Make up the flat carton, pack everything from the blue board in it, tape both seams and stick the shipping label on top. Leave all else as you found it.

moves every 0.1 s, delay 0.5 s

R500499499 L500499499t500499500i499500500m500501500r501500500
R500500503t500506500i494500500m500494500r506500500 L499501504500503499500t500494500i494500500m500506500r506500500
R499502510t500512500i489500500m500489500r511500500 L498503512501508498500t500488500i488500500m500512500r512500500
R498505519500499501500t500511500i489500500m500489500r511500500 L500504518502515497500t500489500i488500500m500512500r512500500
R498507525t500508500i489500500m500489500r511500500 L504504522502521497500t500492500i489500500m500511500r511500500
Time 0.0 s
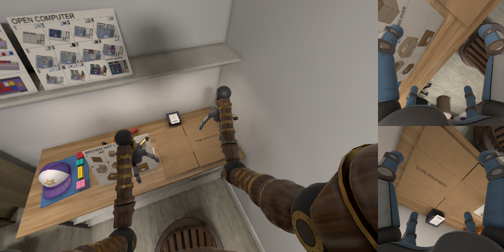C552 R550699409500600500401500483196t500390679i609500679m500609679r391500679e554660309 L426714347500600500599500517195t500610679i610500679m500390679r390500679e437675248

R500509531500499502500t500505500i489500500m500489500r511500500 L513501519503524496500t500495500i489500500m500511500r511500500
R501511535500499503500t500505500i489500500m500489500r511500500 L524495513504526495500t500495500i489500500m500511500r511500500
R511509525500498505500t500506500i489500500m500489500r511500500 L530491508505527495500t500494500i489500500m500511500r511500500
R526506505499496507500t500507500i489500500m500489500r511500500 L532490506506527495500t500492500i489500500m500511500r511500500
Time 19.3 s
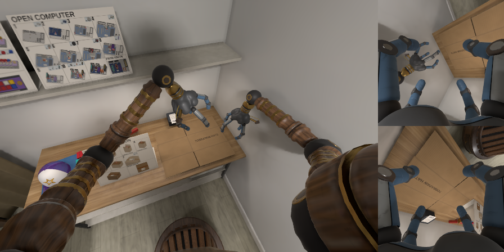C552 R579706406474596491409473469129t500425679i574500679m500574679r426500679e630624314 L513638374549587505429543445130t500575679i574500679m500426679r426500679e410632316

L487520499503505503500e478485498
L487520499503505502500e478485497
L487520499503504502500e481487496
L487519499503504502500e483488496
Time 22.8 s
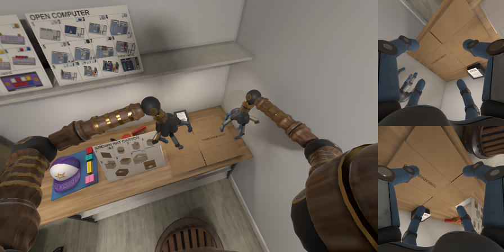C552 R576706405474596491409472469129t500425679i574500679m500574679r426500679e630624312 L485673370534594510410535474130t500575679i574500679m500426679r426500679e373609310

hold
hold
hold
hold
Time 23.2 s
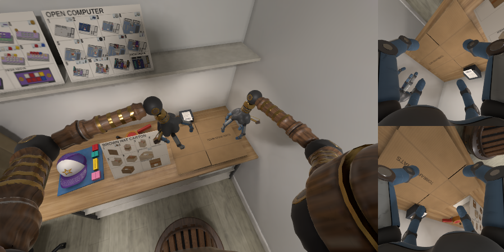C552 R580706406474596491409473469129t500425679i574500679m500574679r426500679e630624313 L489673371535593510410536474130t500575679i574500679m500426679r426500679e374609311

hold
R502500499 L503500500 B500500500
R500501499 L500501499
R499505498e497506504 L498505498e500506500
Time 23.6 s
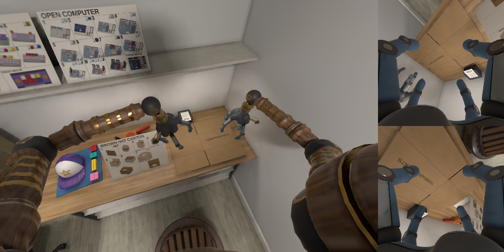C552 R578706405474596491409472469129t500425679i574500679m500574679r426500679e630624313 L487673370534593510410536474130t500575679i574500679m500426679r426500679e373609310

R497510498e497512504 L497511498e501513501
R498515498e497517504 L497516498e501518501
R499519499e497519504 L499519499e502520501
R500523499e496521504 L500524499e503523501
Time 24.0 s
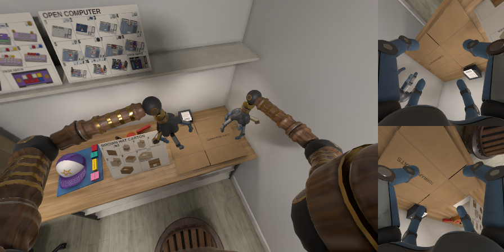C552 R578706405474596491409472469129t500425679i574500679m500574679r426500679e629624313 L487674370534593510410536474130t500575679i574500679m500426679r426500679e373609310

R500524499e496521504 L500525499e502523500
R500521499e496520504 L500521498e501521501
R499518498e497520504 L499518498e501520501
R498518498e497520504 L498519498e501521501
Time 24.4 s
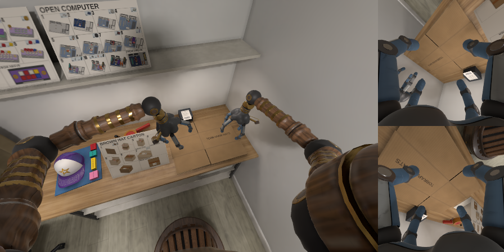C552 R578706405474596491409472469129t500425679i574500679m500574679r426500679e630624313 L487674370534593510410536474130t500575679i574500679m500426679r426500679e373608310

R499519499e497520504 L499520499e502521501
R499518499e497519504 L499519499e502520502
R499519499e497519504 L499519499e502520501
R500518499e497519504 L499518498e501520501
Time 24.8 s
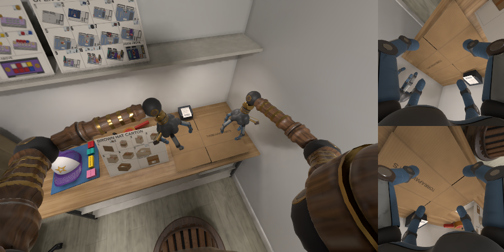C552 R578708405474596491409472469129t500425679i574500679m500574679r426500679e629624313 L487675370534593510410536474130t500575679i574500679m500426679r426500679e373609309

R500519498e497520503 L500519498e501520501
R499518498e498519503 L499519499e502519502
R499518499e497519504 L499519499e502520501
R499517499e497518504 L499517499e501519501
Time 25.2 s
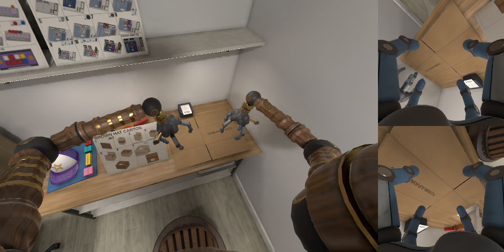C552 R578707405474596491409472469129t500425679i574500679m500574679r426500679e629624313 L487675370534593510410536474130t500575679i574500679m500426679r426500679e373609310

R499517498e498518504 L499518499e501519501
R499518499e498519503 L499519498e501520501
R500519499e497520504 L500520498e502521501
R500518499e497520503 L500519499e502520501
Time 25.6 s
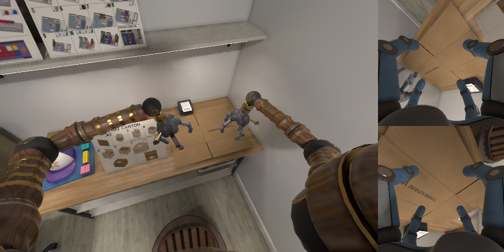C552 R578708405474596491409472469129t500425679i574500679m500574679r426500679e629624313 L487675371534593510410536474130t500575679i574500679m500426679r426500679e373609310

R499517499e497519503 L499518499e501519501
R499518499e498519504 L499518499e501519501
R499516498e499518504 L499516499e501519502
R499512498e499516503 L499512499e501516502
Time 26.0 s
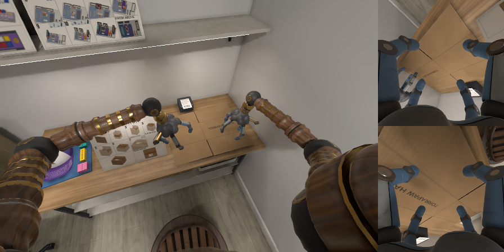C552 R578707405474596491409472469129t500425679i574500679m500574679r426500679e629624313 L487675370534593510410536474130t500575679i574500679m500426679r426500679e373609310

R499506499e498510503 L499506498e501510502
Le501504501
hold
L499500499
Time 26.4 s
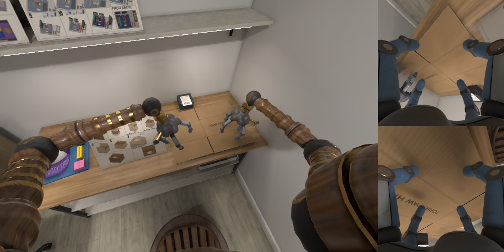C552 R578707406474596491409472469129t500425679i574500679m500574679r426500679e629624313 L487675371534593510410536474130t500575679i574500679m500426679r426500679e373608310

hold
hold
R500487499
R501476499t500499501
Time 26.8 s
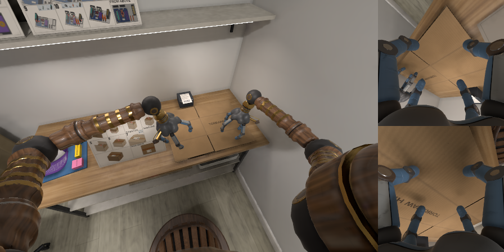C552 R578705405474596491409473469129t500426679i574500679m500574679r426500679e629624313 L487673370534593510410536474130t500575679i574500679m500426679r426500679e373609310

R509477497500501500500 L499503499
R519486495 L499508499
R531495495500502500500 L499519500500501500500
R538502495500503500500t500501499e511496490 L498530500
R536505495500503500500e509497491 L498538500
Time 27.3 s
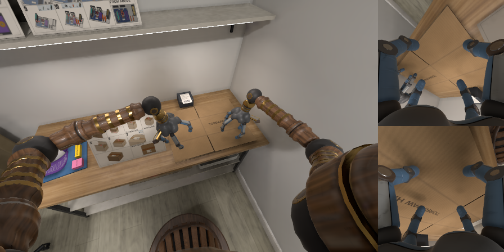C552 R578702406474596491409473469129t500426679i574500679m500574679r426500679e630624313 L487673370534593510410536474130t500575679i574500679m500426679r426500679e373609310

R530505495500503500500e506499493 L498540500501501500500
R522506495 L498537500
R516506496500502500500 L498533499e507513496
R508509498 L499526499e506509498
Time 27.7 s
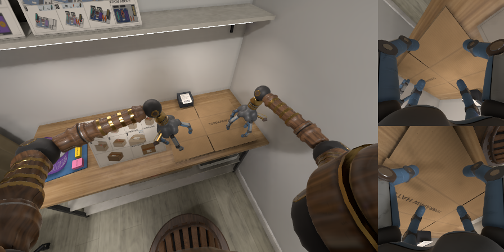C552 R589698404474596492408473471130t500425679i574500679m500574679r426500679e634622310 L487680371534593509410536475130t500575679i574500679m500426679r426500679e374611309

R502512498 L501519499
R498513498 L501515500
R497511498 L502512499
R493506497 L505507500
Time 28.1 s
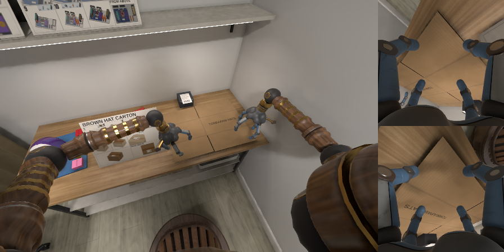C552 R601700402473596493407472474129t500426678i574500679m500574679r426500679e638621305 L486697371535593509410536476130t500575679i574500679m500426679r426500679e376619306

R491501495 L508501500
R495499489 L509500492
R500499483 L509500483500500499500
R504499476500499500500 L509500475
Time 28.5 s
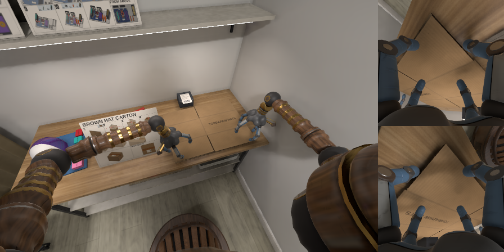C552 R602706402473596493407472476129t500426678i574500679m500574679r426500679e637623304 L487706372535593509410536476130t500575679i574500679m500426679r426500679e378623305

R506499471t500503501e510504478 L510500469t500498500e496507491
R507499467t500504501e511504474 L511500465t500497500e496508490
R508499466e510505472 L511501464500499499500e497510488
R508500465t500506500e508505472 L512501463t500496500e498511488
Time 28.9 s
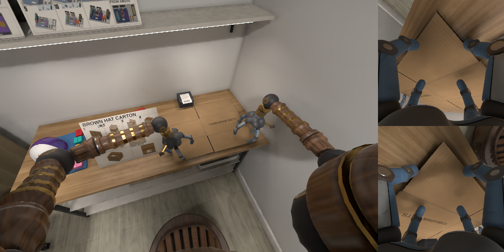C552 R600707399473596493407473475132t500423678i574500679m500574679r426500679e637625302 L490706370534594509409535476131t500576679i574500679m500426679r426500679e380624306

R508500465 L512500462e498511488
R508500467499499501500t500507500 L511500464500499498500t500496500e499511488
R508500469 L511500466t500495500
R508499474t500507500 L508500470
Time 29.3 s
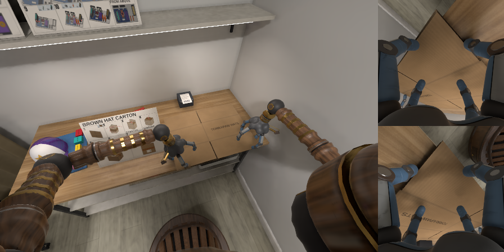C552 R603707386474596494407473475133t500422679i574500679m500574679r426500679e642627291 L494706357534594509409535476132t500577679i574500679m500426679r426500679e378626303

R508498480t500507500 L503499476t500494501
R509496490 L496497485
R511492499 L490493492
R508481503 L491482497499499499500t500499500
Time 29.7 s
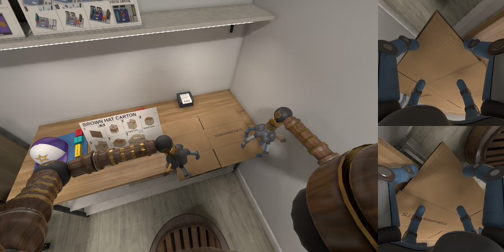C552 R607707372474596494407473474132t500423679i574500679m500574679r426500679e646629276 L498706342533594510410535475132t500577679i574500679m500426679r426500679e377631298

R503474506499503499500t500497499 L492474502498496499500t500503499
R500481517497513497500t500496499 L488480514495487496500
R497494530495523495500t500496500 L482491525492478492500
R496501536494528494500e490498538 L478498531491474491500t500501500
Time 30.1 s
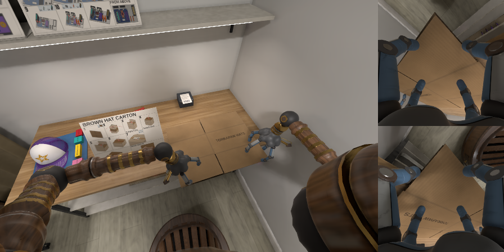C552 R611706366473596493407473474126t500429679i574500679m500574679r426500679e647630268 L498706334534593510410536475126t500572680i574500679m500426679r426500679e375633294

R496503537494529494500e489498538 L478501532490474491500
R497504536496528495500e487500535 L479502530490475491500
R497505533497526495500 L481503527491476491500
R498504525498521495500 L484503521493481493500
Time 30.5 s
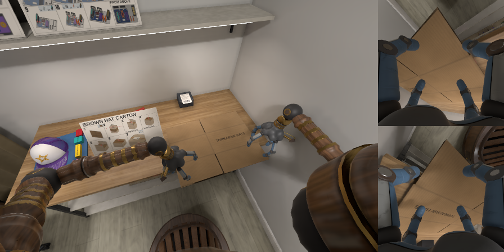C552 R613698372475597493404474488128t500427678i574500679m500574679r426500679e648627272 L493697338537592510416538460129t500574679i574500679m500426679r426500679e371631292

R498504517499514496500 L488503515495487495500
R498502508500507498500 L494501507497493498500
R499500502 L498500501
hold
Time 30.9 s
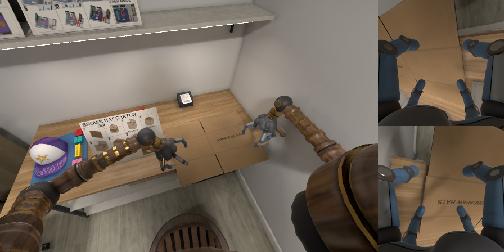C552 R612700388480598494407483532130t500425679i574500679m500574679r426500679e644626287 L485698352545588512444538426129t500575679i574500679m500426679r426500679e370638281

L499499499501500500500
hold
hold
L499500499
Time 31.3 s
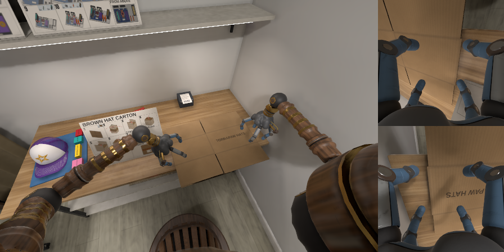C552 R612702395483598495414488549130t500425679i574500679m500574679r426500679e640626295 L481699358548587513460535415129t500575679i574500679m500426679r426500679e372642276

R499498498 L497499498e498497502
R499497498500501500500 L497499498
hold
R499499499
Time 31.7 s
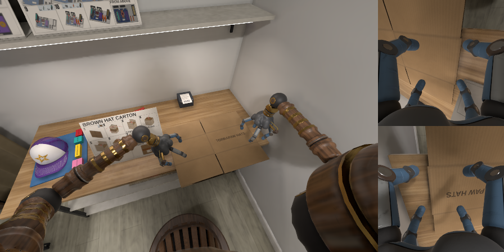C552 R612702395483598495413488549130t500425679i574500679m500574679r426500679e640626295 L481699358548587514460535415129t500575679i574500679m500426679r426500679e371642276

hold
R499500499 L499500499
R498507500500499500500 L499507499
R496515502 L500516498500499500500
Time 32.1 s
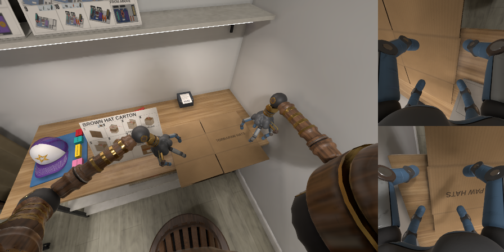C552 R612702395483598495414488549130t500425679i574500679m500574679r426500679e640626295 L480699358548587514460535415129t500575679i574500679m500426679r426500679e371641276

R494517501 L502518499
R494515499 L504516500
R492509497 L505510500
R490503496 L505504500
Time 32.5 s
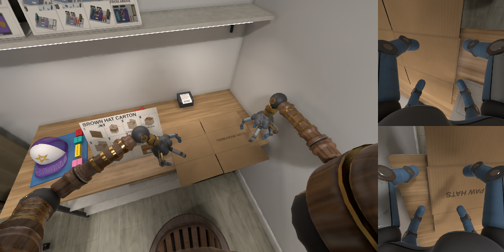C552 R612702395483598495414488549130t500425679i574500679m500574679r426500679e640627295 L480699358548587514460535415129t500575679i574500679m500426679r426500679e371641276

R490500496e499500501
R490499496 L502503500
R490499496 Lt500501501r499501500
R490499496500499500500 Lt500501501
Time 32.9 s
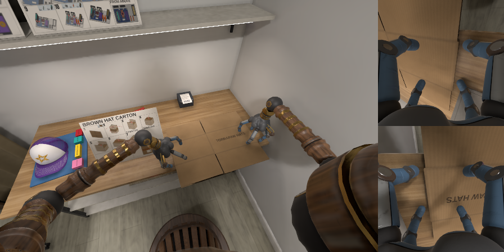C552 R610710396483598495413488549130t500425679i574500679m500574679r426500679e637629296 L481706358548587514461535415129t500574679i574500679m500426679r426499679e373644275

R490499496
R489499496 Lr498501501
R489496497t500501500i499500500m500499500 Lt500501500r499500501
R490492497t500506500i494500500m500494500r507504500 L502503499501500497500
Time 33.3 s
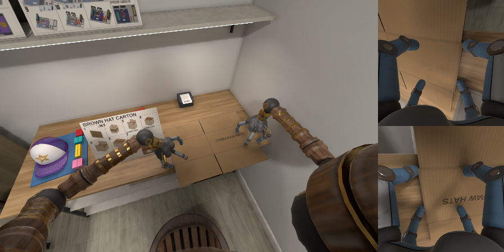C552 R605711395483598495413488549130t500425679i574500679m500574679r425500679e637630296 L482707359547588513460534415129t500574678i574500679m500426679r426500679e374644277

R491489497t500512500i488500500m500488500r513506500 L502503499501500496500
R491488497t500517499i483500498m500483498r520508499
R491488498t500515500i489500499m500489499r517508500 L503503498501500495500r499498501
R491487498t500510500i499500500m500499500r511507500 L504503498502500494500r500497501
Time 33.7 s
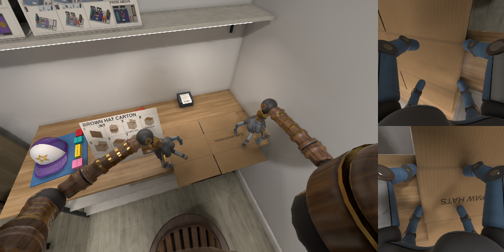C552 R603710394484599495413488548134t500421679i574500679m500574679r422496678e636631295 L482707359546588513460534415130t500575679i574500679m500426679r425501678e374644277

R491486498t500506500i506500501m500506501r508504500 L505503498502500494500t500498501
R491485497t500504500i508500501m500508501r506503500 L505503499502500494500r500496501
R491484497t500504500i507500501m500508501r504504500 L505503499502500492500
R492485498t500504500i506500500m500506500r504504500e503494504 L505503499502500491500t500497501r501495501
